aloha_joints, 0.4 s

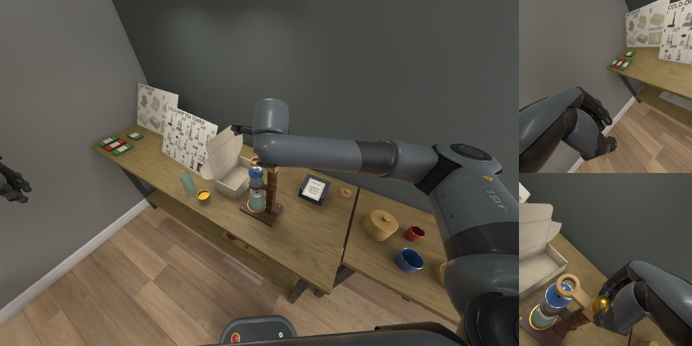R joints 70 51 -65 120 50 -103 103, 556 -80 1111, -3 1 -100, 90 -44 -3, 23, tips 16 25 124, 25 65 124, 6 64 124, -14 43 56. L joints -32 76 38 115 57 -75 49, 441 594 1135, 1 0 -100, -77 -64 -1, 20, tips 17 -29 124, 25 -65 124, 6 -65 125, -13 -41 67. Torso joints 735. Base. Head -4 46. Camera 129 -6 1492, 70 -4 -72, -6 -100 0
[-0.553, 1.333, 0.664, 2.011, 0.994, -1.309, 0.859, 0.20, 0.017, -0.029, 0.124, 0.025, -0.065, 0.124, 0.006, -0.065, 0.125, -0.013, -0.041, 0.067, 1.226, 0.892, -1.140, 2.097, 0.878, -1.793, 1.805, 0.24, 0.016, 0.025, 0.124, 0.025, 0.065, 0.124, 0.006, 0.064, 0.124, -0.014, 0.043, 0.056, 0.735, 0.000, 0.000, 0.000, -0.063, 0.801]

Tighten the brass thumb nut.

[-0.555, 1.330, 0.665, 2.017, 0.991, -1.310, 0.861, 0.21, 0.017, -0.028, 0.124, 0.025, -0.064, 0.124, 0.006, -0.066, 0.125, -0.013, -0.041, 0.066, 1.166, 1.025, -1.100, 2.165, 0.885, -1.494, 1.421, 0.28, 0.015, 0.023, 0.123, 0.025, 0.069, 0.124, 0.006, 0.067, 0.124, -0.013, 0.043, 0.056, 0.736, 0.000, 0.000, 0.001, -0.062, 0.801]
